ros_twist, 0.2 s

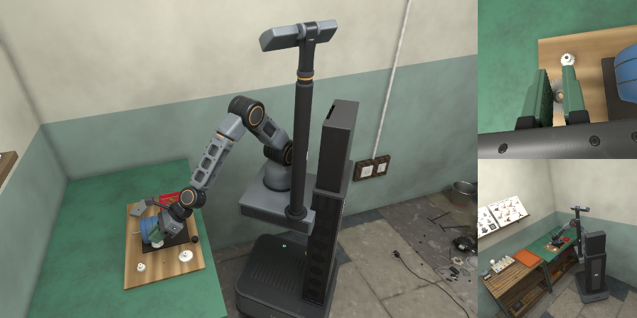R 324 537 154, 54 57 -61, 70 -72 -5, 14. Base. Camera -269 1034 931, 38 -74 -56, -91 -42 -6

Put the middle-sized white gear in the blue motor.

twist: {linear: {x: 0.024, y: -0.086, z: 0.110}, angular: {x: -0.13, y: -0.04, z: 0.56}}
gripper: {position: 0.000}
cmd_vel: {linear: {x: 0.000, y: 0.000}, angular: {z: 0.00}}
